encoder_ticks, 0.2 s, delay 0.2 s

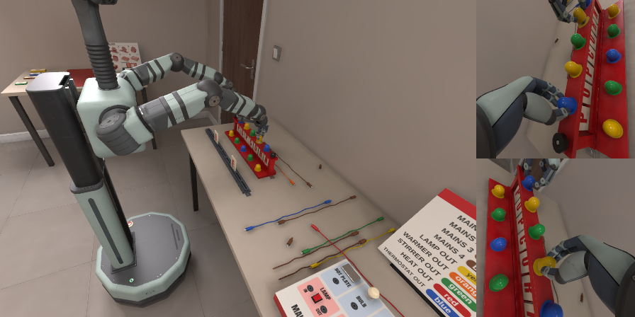R joints 114 -4 16 58 -7 -22 -31, 678 -30 143, 4 -1 -100, 76 65 2, 18, tips 15 23 104, 21 53 106, 5 53 105, -9 37 47. L joints 110 25 37 61 14 -26 -69, 680 206 136, 5 3 -100, -77 64 -2, 16, tips 15 -24 104, 22 -54 105, 4 -50 105, -8 -37 47. Torso joints 689. Base. Camera 152 -857 714, 36 72 -60, 91 -40 7
3341,2006,2230,2709,1971,1795,1699,18,15,23,104,21,53,106,5,53,105,-9,37,47,3300,2331,2472,2744,2210,1750,1265,16,15,-24,104,22,-54,105,4,-50,105,-8,-37,47,689,0,0,2048

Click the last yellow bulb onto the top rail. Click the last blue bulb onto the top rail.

3357,2008,2231,2714,1972,1784,1703,2,17,40,98,19,44,102,5,45,102,-9,37,47,3302,2330,2473,2746,2211,1747,1266,0,14,-40,99,19,-46,103,5,-43,101,-8,-37,46,689,0,0,2048
